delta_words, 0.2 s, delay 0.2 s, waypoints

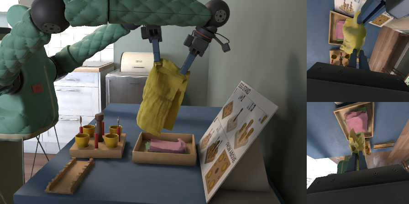R 106 111 998, -44 89 13, -9 10 -99, 7. L 14 74 1013, 12 95 -30, -8 -29 -95, 8. Base. Camera 419, 0 22 98, 100 -2 0

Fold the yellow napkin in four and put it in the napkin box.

R right 2 down 2 away 16 ccw 1 tipleft 1 close 3 L right 2 away 16 tipaway 0 close 1 B500499500
